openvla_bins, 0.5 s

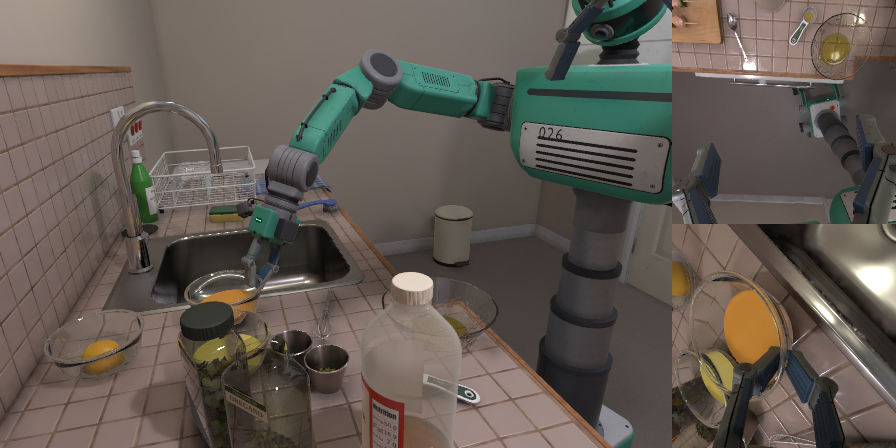R -147 104 782, -33 95 -1, 65 23 73, 6. L 282 -143 433, 3 94 35, -49 -29 82, 116. Base. Camera 1327, -3 -94 -35

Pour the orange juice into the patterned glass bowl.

159 69 109 121 106 127 0 128 128 128 128 128 128 255 128 128 128
